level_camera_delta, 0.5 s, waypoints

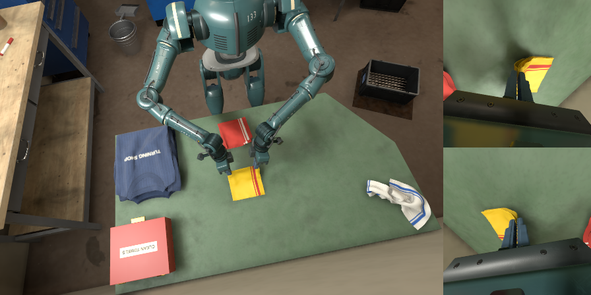R -47 982 290, 24 93 -28, -15 32 94, 4. L 76 979 316, -14 93 -33, 15 -31 -94, 4. Base. Camera 1843, -7 92 38, 100 8 0

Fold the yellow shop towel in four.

R491535549506500501502 L492536549505499501502
